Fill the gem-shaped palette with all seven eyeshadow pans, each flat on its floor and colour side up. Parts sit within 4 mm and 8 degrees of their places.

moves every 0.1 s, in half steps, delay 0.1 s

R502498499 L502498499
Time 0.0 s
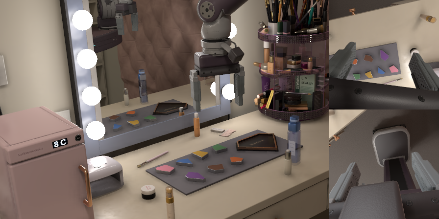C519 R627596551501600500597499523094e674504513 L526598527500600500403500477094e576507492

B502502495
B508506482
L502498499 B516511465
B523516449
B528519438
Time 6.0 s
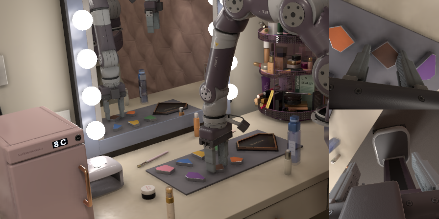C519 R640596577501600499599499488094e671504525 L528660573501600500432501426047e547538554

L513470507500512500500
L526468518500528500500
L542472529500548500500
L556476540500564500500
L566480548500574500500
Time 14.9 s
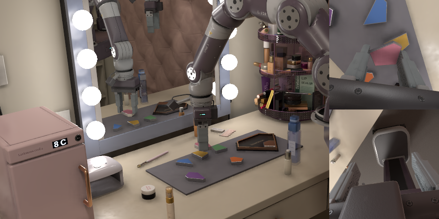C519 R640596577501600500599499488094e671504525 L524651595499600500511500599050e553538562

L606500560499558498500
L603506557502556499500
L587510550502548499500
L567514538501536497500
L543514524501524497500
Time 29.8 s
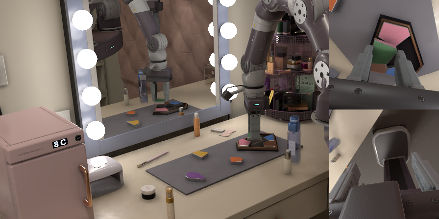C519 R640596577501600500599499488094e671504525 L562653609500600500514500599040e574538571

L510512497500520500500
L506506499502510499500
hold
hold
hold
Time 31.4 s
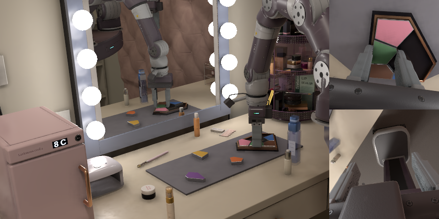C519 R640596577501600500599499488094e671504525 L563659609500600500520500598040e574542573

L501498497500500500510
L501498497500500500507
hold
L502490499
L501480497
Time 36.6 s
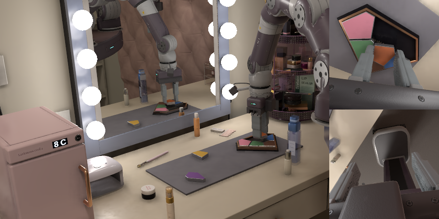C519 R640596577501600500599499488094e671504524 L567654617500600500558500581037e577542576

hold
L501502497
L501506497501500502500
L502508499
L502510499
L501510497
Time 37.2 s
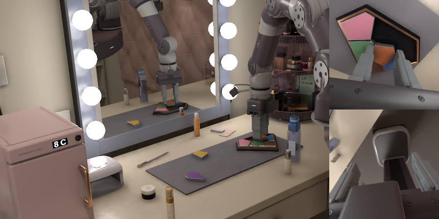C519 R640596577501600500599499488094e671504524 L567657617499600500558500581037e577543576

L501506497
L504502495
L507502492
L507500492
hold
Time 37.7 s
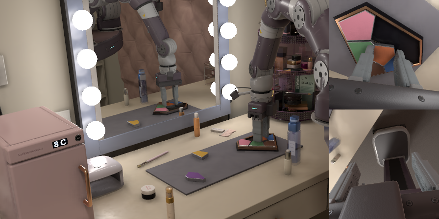C519 R640596577501600500599499488094e671504524 L568658616499600500558500581037e577544576

hold
hold
L502498499500500500510
L502498499500500500507
hold
hold
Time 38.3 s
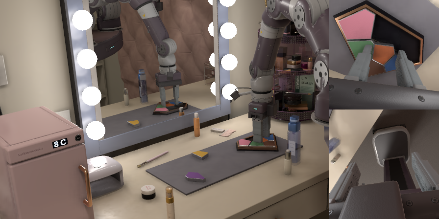C519 R640596577501600500599499488094e671504524 L568658616499600500558500581044e577544576

L501494497
L501486497
L497478495500496500500
L483472491500484500500
L463470486500468500514
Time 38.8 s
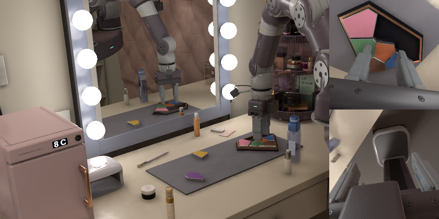C519 R640596577500600499599499488094e671504524 L565654615500600500552500586044e576541575

L440474478500448500500
L423478472500432500500
L411484467500422500500
L405490466500416500500
L403494465500414500500
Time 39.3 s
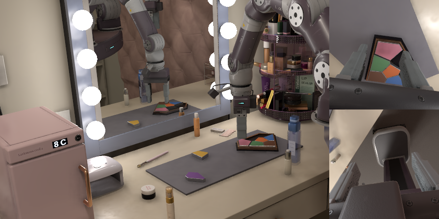C519 R640596577500600500599499488094e671504524 L546650609500600500496500600058e564538569

L402498463498414501500
L402504463498414501500
L406508467499418503500
L421512473501432502500
L440516478501448502500
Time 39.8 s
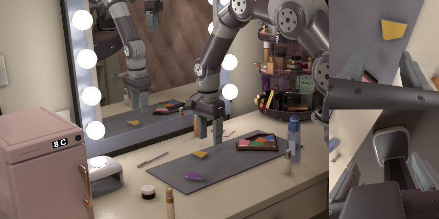C519 R640596577500600500599499488094e671504524 L522652601501600500431500572058e550543564

L462518485500466500500
L482514492500482500500
L494506497
hold
hold
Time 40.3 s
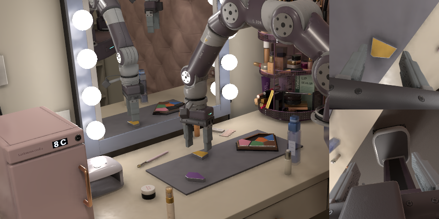C519 R640596577500600500599499488094e671504524 L516655599501600500420501560058e546546563

L503510498499500503500
L503520498
L503522498
L502518499
L501510497
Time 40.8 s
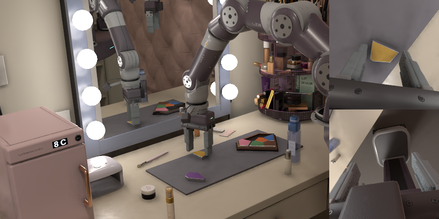C519 R640596577501600500599499488094e671504524 L516659599500600499420500559058e546549564

L501504497501500502487
hold
hold
hold
L502496499
L502486499500500500496
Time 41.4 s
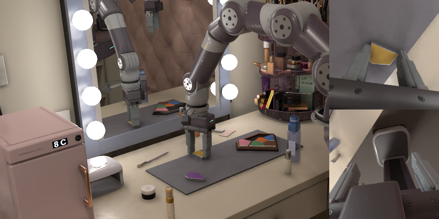C519 R640596577501600500599499488094e671504524 L516660599499600500420500559048e546550564

L504476500500502500500
L512470505500512500500
L524468510500524500500
L540470519499542498500
L554474527499556498500
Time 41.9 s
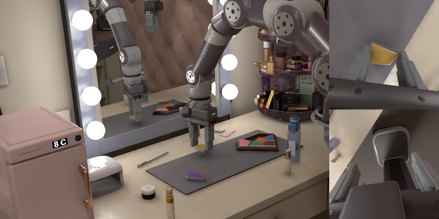C519 R640596577501600500599499488094e671504524 L522653602500600499435500576048e550544564

L566480532500566500500
L571486534500570500500
L572488535500572500500
L572490535499574498500
L572494535501574497500
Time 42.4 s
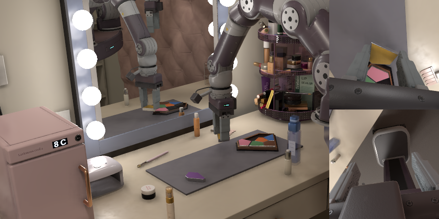C519 R640596577501600500599499488094e671504524 L539650610499600499488501599048e561541569

L572496535501574497500
L572500535502574499500
L570504535500572500500
L559510529500560500500
L547512522502548499500
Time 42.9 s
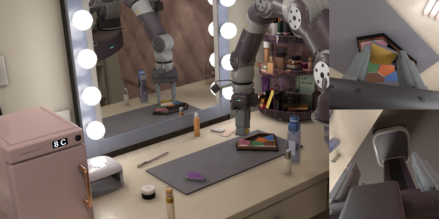C519 R640596577501600500599499488094e671504524 L556652620499600499549501587048e571543575

L531514515502530499500
L517514506502516499500
L507506501502506499500
L502500499
L501498497500500500500
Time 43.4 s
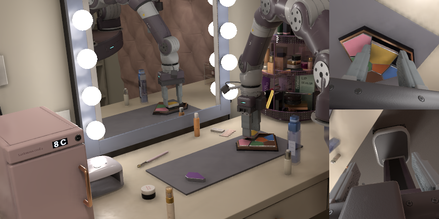C519 R640596577501600500599499488094e671504524 L560655622500600500562500578048e573545577

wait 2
L502498499
L500502500
L499506498
L501508497
L501508497
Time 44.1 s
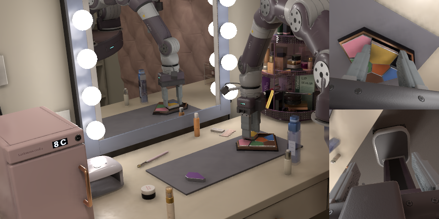C519 R640596577501600500599499488094e671504524 L560656622500600500562500578048e573547577

L502508499
L501506497
L499504498
hold
hold
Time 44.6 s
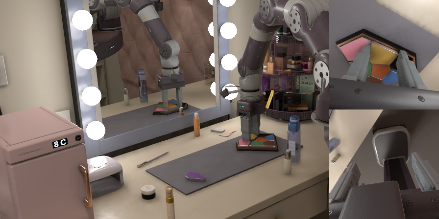C519 R640596577501600500599499488094e671504524 L560658622500600500562500578048e573548578

hold
L501498497500500500510
L501498497500500500507
hold
hold
L502492499
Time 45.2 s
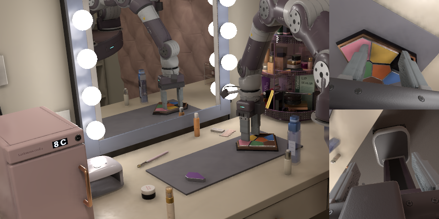C519 R640596577501600500599499488094e671504524 L560658622500600500562500578055e573548578

L502484499
L498476492500498500500
L487472480500496500500
L472474463500492500493
L457478444500490500500
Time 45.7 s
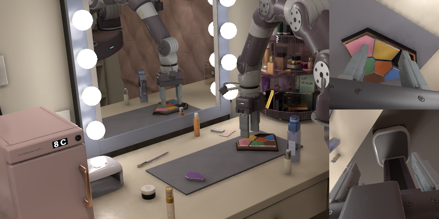C519 R640596577500600499599499488094e671504524 L557653618500600500560500580048e571543575

L444482428500486500500
L437484420500484500500
L434488415500484500500
L433492413498484501500
L433494413498482501500
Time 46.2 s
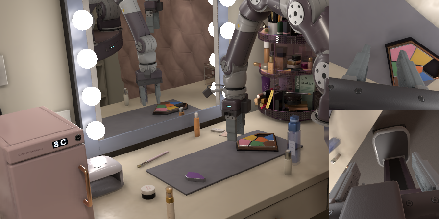C519 R640596577500600499599499488094e671504525 L542650600501600501550499587048e560535564

L433496413498482501500
L432498414498484501500
L432502414498484501500
L433504412498484501500
L433506413499484503500
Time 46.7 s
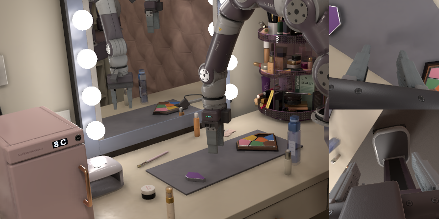C519 R640596577500600499599499488094e671504525 L525650579501600500536499593048e548533551

L438510422499484503500
L450514434498486501500
L465516453498490501500
L480514472
L492512486
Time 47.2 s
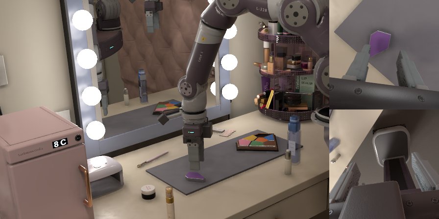C519 R640596576500600500599499488094e671504525 L512654562500600500525500597048e540536543

hold
hold
hold
L500508500
L500518500
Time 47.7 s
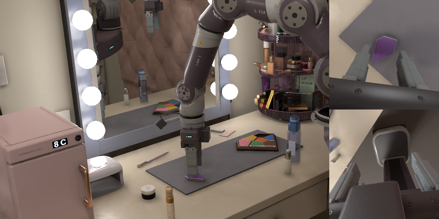C519 R640596576501600500599499488094e671504525 L511655562500600500525500597048e539537543

L500522500
L502518499
L501510497
L501504497
hold
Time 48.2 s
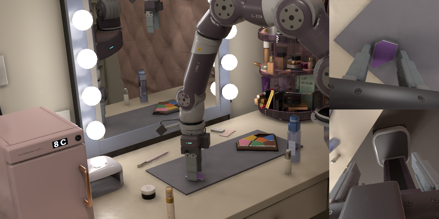C519 R640596577501600500599499488094e671504525 L511660562500600500525500597048e538541544

L502498499
L502498499500498500487
hold
L502498499500500500500
hold
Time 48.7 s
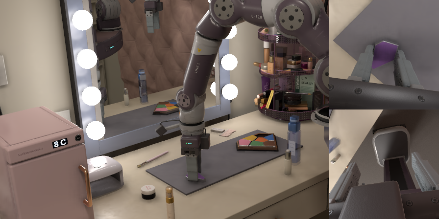C519 R640596576501600500599499488094e671504525 L511660562500600500525500597038e538541544

L502496499
L502486499
L503476501
L512472509500496500500
L524472523500490500500
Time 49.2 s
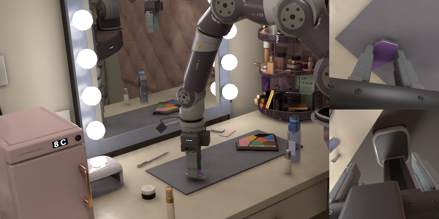C519 R640596576501600500599499488094e671504525 L511657563500600500524500597038e539538544

L541476541500484500500
L554478557500478500500
L566482569500474500500
L570484576502470499500
L573488578502470499500
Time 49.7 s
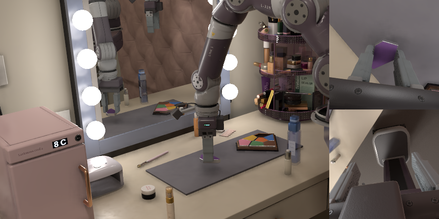C519 R640596577501600500599499488094e671504525 L527651580499600499501501600038e550534553

L575490577501470497500
L575492577501470497500
L574494580502470499500
L574494580502470499500
L573496578502468499500
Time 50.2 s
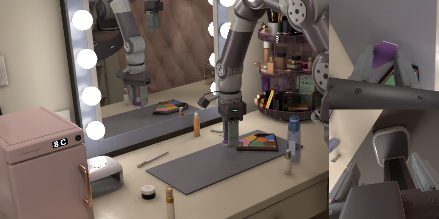C519 R640596577501600500599499488094e671504524 L546650600500600499474501597038e563535565

L573498578502468499500
L575502577502470499500
L574504580502470499500
L573506578502470499500
L562510566502474499500
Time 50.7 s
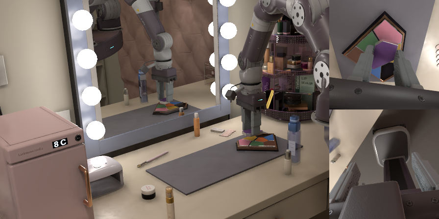C519 R640596577501600500599499488094e671504524 L563651619500600499451501587038e575541575

L548512549502480499500
L531512531502488499500
L516512516502494499500
L508506507
L504500503
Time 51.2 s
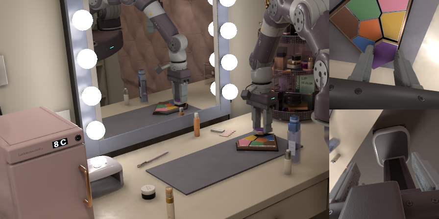C519 R640596577501600500599499488094e671504524 L570654627500600499442501582038e579547579

hold
hold
L501500497
L500504496501500502500
L498506497501502502500
L501508497
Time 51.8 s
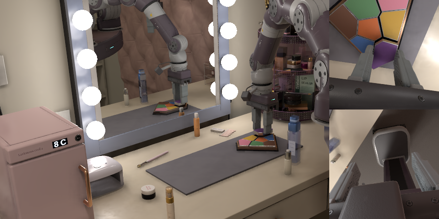C519 R640596577501600500599499488094e671504524 L570656627500600500443500582038e579548579

L502508499
L502508499
L501506497
L501504497
hold
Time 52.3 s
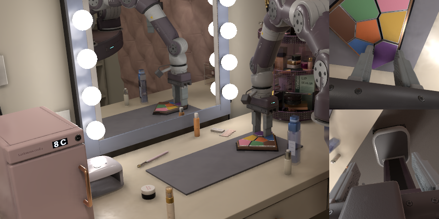C519 R640596577501600500599499488094e671504524 L570658627500600500443500582038e579550580

hold
hold
L502498499500500500510
L502498499500500500507
hold
hold
